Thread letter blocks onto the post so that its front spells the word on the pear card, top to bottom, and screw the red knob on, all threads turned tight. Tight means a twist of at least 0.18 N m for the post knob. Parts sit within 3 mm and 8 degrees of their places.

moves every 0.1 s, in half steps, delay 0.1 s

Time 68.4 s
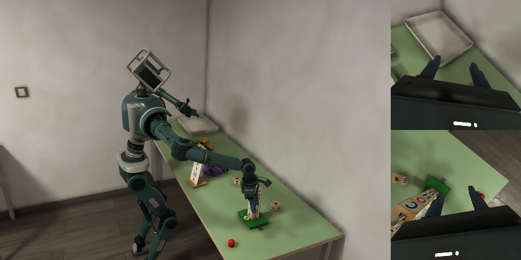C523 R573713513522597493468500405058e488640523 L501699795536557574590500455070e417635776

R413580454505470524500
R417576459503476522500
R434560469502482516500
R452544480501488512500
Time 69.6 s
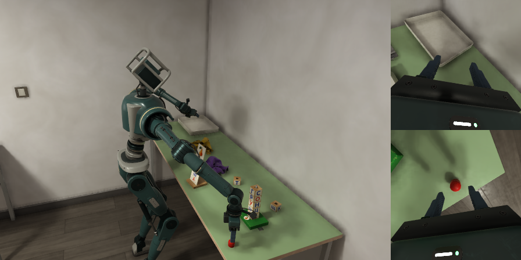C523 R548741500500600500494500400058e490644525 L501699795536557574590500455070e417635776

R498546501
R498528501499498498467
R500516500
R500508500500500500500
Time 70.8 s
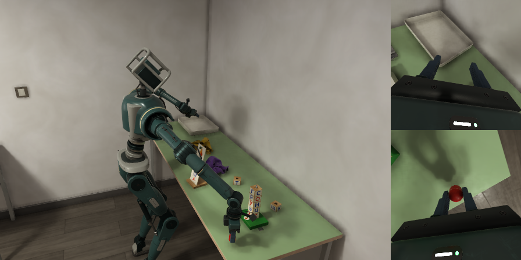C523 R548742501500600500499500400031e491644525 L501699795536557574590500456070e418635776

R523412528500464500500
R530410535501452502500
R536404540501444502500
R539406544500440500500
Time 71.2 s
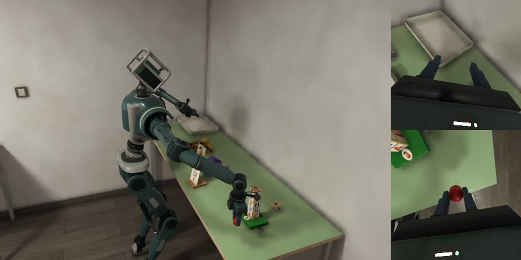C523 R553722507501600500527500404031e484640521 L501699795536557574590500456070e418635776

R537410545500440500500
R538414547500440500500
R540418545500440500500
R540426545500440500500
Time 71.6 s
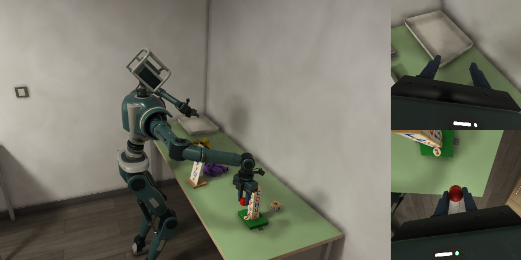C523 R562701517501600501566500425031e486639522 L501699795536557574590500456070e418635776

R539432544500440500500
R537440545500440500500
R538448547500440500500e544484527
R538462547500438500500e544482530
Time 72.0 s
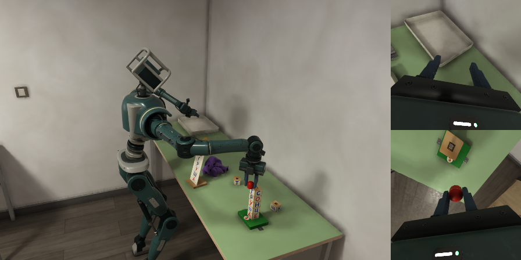C523 R570686526501600501593500462031e494638527 L501699795536557574590500456070e418635776

R539478544498438501500e542486531
R537504542500442500500
R535528542500446500500
R526546530500458500500
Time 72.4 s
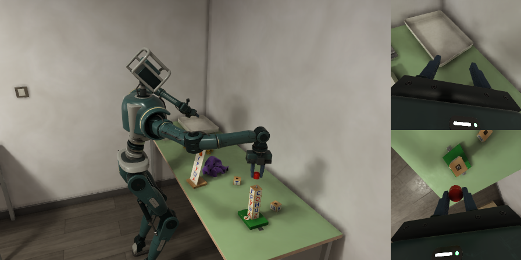C523 R578681536500600500600500507031e503635533 L501699795536557574590500455070e418635776

R516546518500474500500
R507530510502488499500
hold
hold
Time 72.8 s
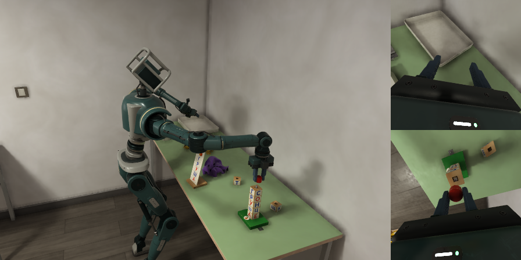C523 R582689541500600500596500529031e507637536 L501699795536557574590500455070e418635776

hold
R497514507
R496528515497500500500
R496532515
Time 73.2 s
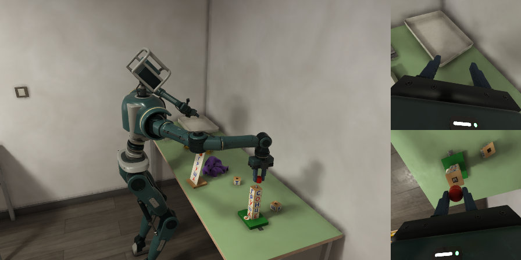C523 R582691542500600501596500529031e507637536 L501699795536557574590500455070e418635776

R498530511
R499524506
R500518503
R500512500
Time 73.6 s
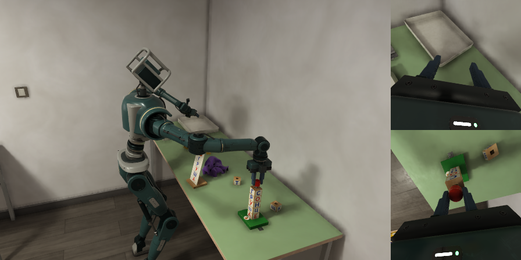C523 R581697544500600500596500529031e506639536 L501699795536557574590500455070e418635776

R500514500
hold
hold
R500514500500516503500
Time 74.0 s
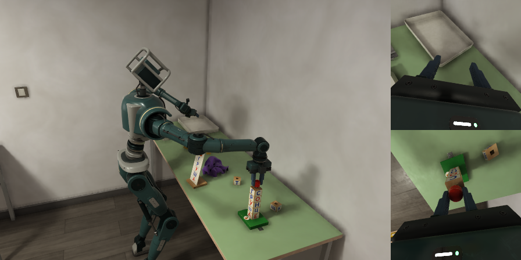C523 R581698544501600500596499529031e506639535 L501699795536557573590500455070e418635776

R500512500500544503500
R500510500500562500500
R500510500500568500500
R499506498500570500500
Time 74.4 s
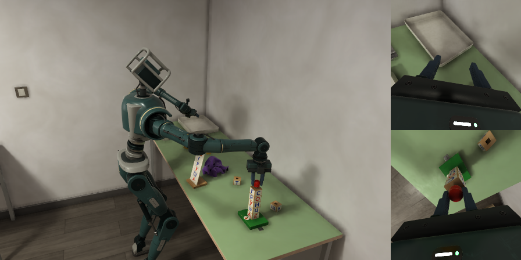C523 R581698545500600500600500502031e506639536 L501699795536557573590500455070e418635776

R500502500500570500500
R500502500500554500500
R499502498500526500500
hold
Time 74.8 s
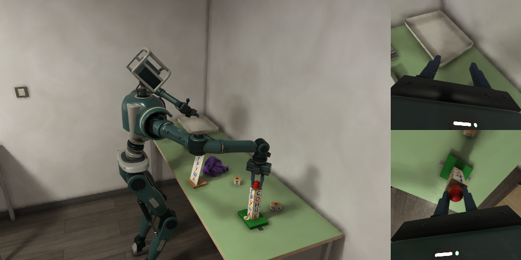C523 R581699545500600500589500454031e506640536 L501699795536557574590500455070e417635776

hold
R499500498498506501500
R500502500498538501500
R500506500500572500500
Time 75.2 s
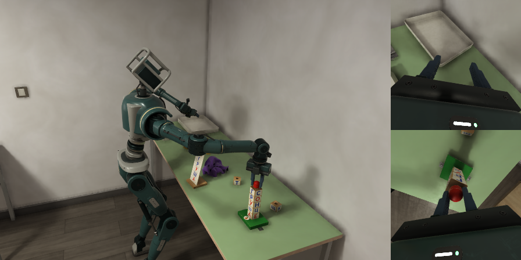C523 R581699545500600500585500448031e506640536 L501699795536557574590500456070e417635776

R500508500500588500500
R500508500500592500500
R499508498499592498500
R499508498500592500500
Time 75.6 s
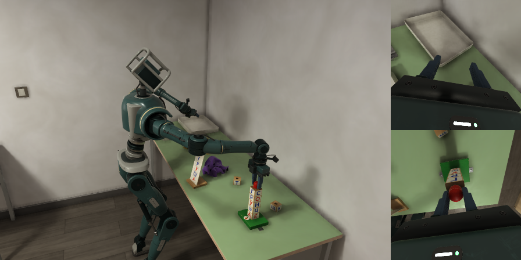C523 R581700545500600500536500407031e507641536 L501699795536557573590500455070e418635776

R500508497500592500500
R500508497498592501500
R500508497498592501500
R500510497500592500500
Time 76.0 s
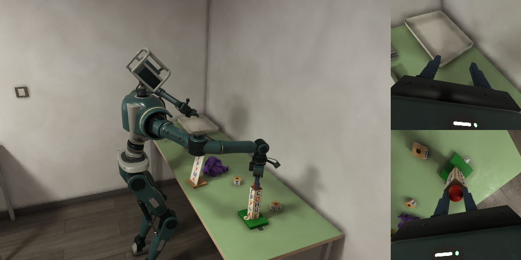C523 R581700545500600500468500405031e506641536 L501699795536557573590500455070e418635776

R500510497500592500500
R500510497498592501500
R500510497498592501500
R500510497500592500500
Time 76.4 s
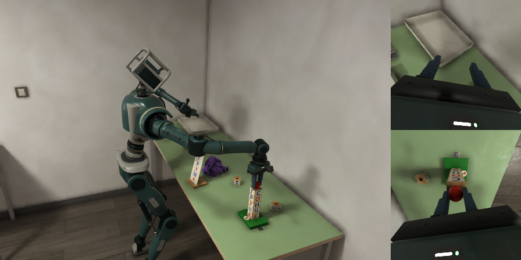C523 R581700545500600500415500447031e506641536 L501699795536557573590500455070e418635776

R500510497500592500500
R500508497498592501500
R502508496498592501500
R502510496500592500500
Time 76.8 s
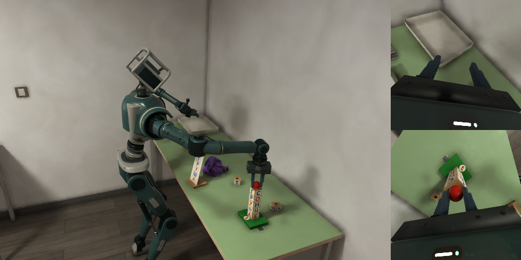C523 R581700545500600500401500514031e507642536 L501699795536557573590500455070e418635776

R499508496500592500500
R499508496500592500500
R499510496500592500500
R499510496500586500500
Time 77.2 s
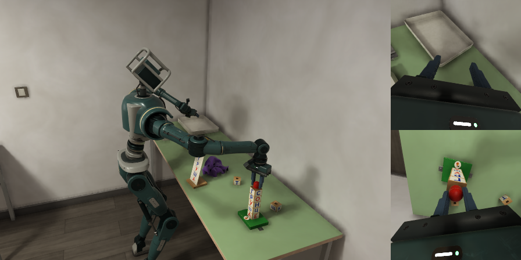C523 R582700545500600500432500574031e507642536 L501699795536557573590500455070e418635776

R499510496498554501500
R499510496498520501500
hold
hold
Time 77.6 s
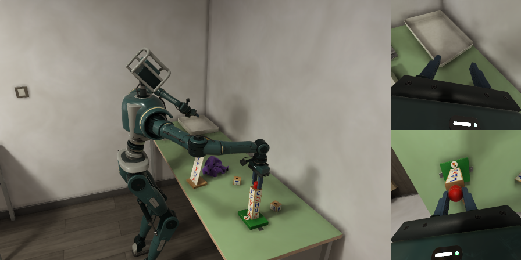C523 R582700545501600500460500592031e507642536 L501699795536557573590500455070e418635776

R500506497498450501510
R499508496498400501509
R500506500500382500500
R500500500500382500500
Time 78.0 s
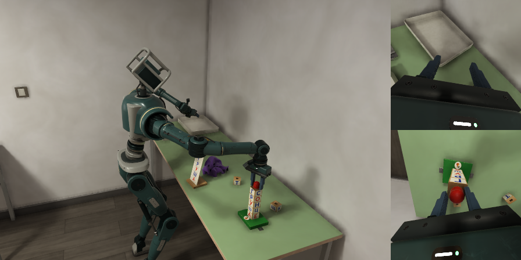C523 R581702544500600500423500563040e507643536 L501699795536557574590500455070e418635776

R500498500500382500500
R500500500501382502500
R500500500500382500500
R501500502500382500500
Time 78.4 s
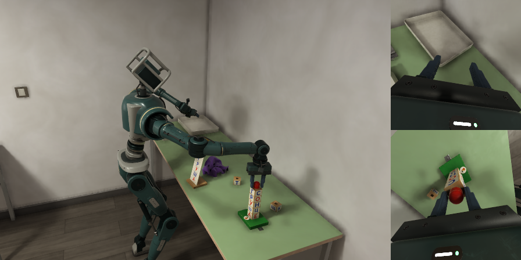C523 R581701544500600500402500480040e507643536 L501699795536557574590500455070e418635776

R500500500498382501500
R500500500498380501500
R500498500500382500500e502494499
R500498500501384502500
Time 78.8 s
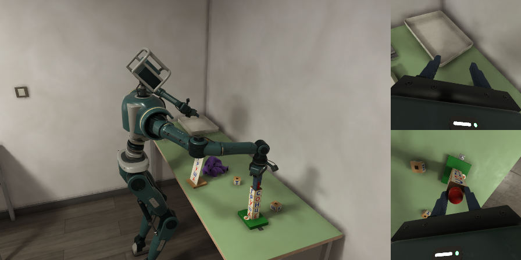C523 R581701545500600499454499411040e507643536 L501699795536557574590500456070e418635776

R500500500500382500500
R500502500500382500500
R500500500500382500500
R500498500501382502500
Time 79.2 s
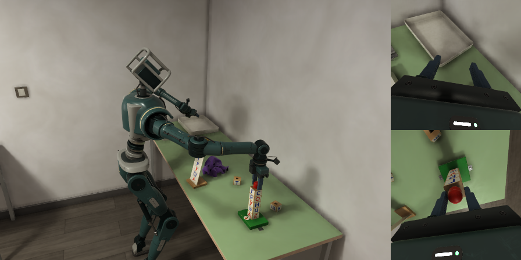C523 R582701545500600499539499408040e507643536 L501699795536557574590500456070e418635776

R500500500501382502500
R500500500500382500500
R500500500500382500500
R500500500500380500500e499494498
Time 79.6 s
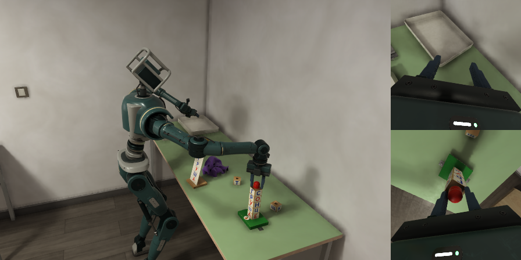C523 R582701545500600500596500473040e507643536 L501699795536557574590500455070e418635776

R500500500500382500500
R500498500500382500500
R500500500500382503500
R500500500500382503500
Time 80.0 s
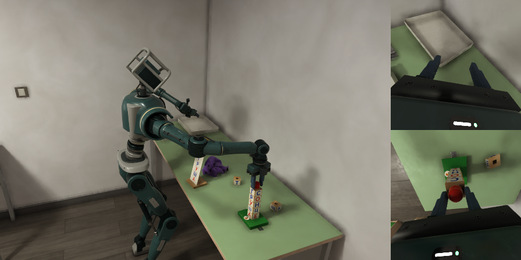C523 R581701545500600500582500558040e506642536 L501699795536557574590500455070e418635776

R500500500500382500500
R500500500500398500484
R500500500500480500500
R500500500500570500500
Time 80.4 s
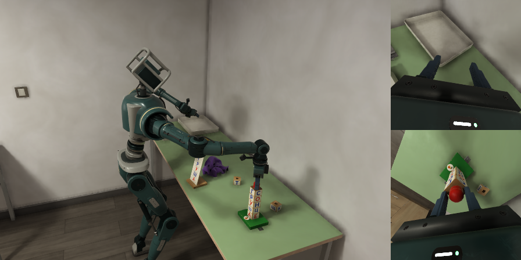C523 R582701545500600500521500598040e507643536 L501699795536557574590500455070e417635776

R500500500500610500500
R500500500500616500500e500494500
R500500500500618500500
R500498500499620498500
